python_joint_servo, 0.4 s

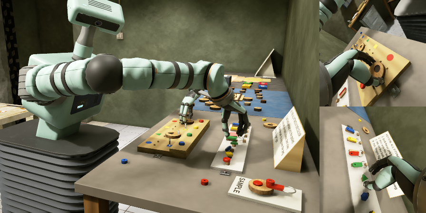R joints 115 46 -86 73 109 -57 30, 700 -33 852, 0 1 -100, 77 64 0, 29, tips 13 19 104, 20 60 105, 5 60 105. L joints 87 70 -56 109 137 -79 -21, 508 129 829, 0 0 -100, 12 99 0, 46, tips 13 -9 104, 20 -68 106, 5 -68 105. Torso joints 90. Base. Camera 776 -846 1118, -35 91 -23, 93 37 1
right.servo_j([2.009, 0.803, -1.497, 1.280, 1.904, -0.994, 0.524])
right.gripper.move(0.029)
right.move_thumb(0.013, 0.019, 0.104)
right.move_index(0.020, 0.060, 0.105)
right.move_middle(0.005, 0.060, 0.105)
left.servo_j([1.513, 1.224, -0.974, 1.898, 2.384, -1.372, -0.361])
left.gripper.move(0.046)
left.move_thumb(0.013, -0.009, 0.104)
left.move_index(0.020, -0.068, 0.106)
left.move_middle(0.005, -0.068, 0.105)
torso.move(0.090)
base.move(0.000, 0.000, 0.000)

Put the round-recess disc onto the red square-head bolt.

right.gripper.move(0.030)
right.move_index(0.020, 0.061, 0.105)
right.move_middle(0.005, 0.061, 0.105)
left.gripper.move(0.049)
left.move_thumb(0.013, -0.008, 0.104)
left.move_index(0.020, -0.070, 0.105)
left.move_middle(0.005, -0.069, 0.105)
